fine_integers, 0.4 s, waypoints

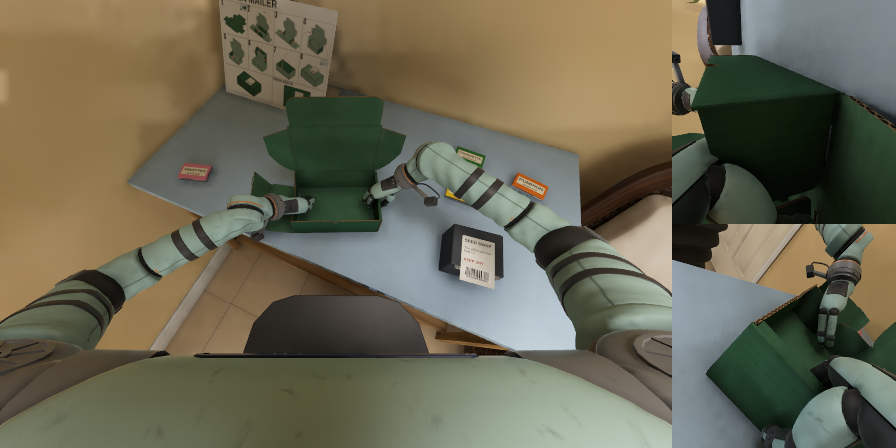R 448 -118 776, -1 0 -100, -2 100 0, 9, tips 13 32 102, 18 53 105, 4 54 104. L 469 103 771, 70 1 -72, -1 100 0, 22, tips 13 -20 104, 18 -56 105, 4 -55 105. Base. Head 0 57. Camera 126 1 1340, 42 0 -91, 0 -100 0
44844,-11811,77562,348,-31342,15,946,1319,3174,10247,1769,5348,10465,364,5411,10386,46852,10275,77068,-140,23698,68,2206,1284,-2048,10364,1809,-5554,10476,411,-5473,10508,0,0,0,6,9997

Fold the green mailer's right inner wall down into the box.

44890,-12022,77398,348,-31339,59,903,1319,3074,10247,1748,4962,10425,366,5339,10465,47002,10311,76709,-137,23512,51,4682,1284,-448,10364,1802,-6366,10525,310,-6278,10509,-1,-3,-3,7,9997
